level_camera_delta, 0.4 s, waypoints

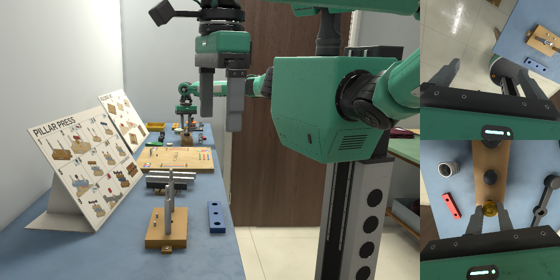R -126 356 1709, 0 100 0, -95 0 -31, 26. L 15 83 486, 0 100 0, -32 0 95, 110. Base. Camera 431, 0 24 97, 100 -2 0

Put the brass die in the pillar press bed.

R502436368500500500474 L500500500500500500500 B500500500
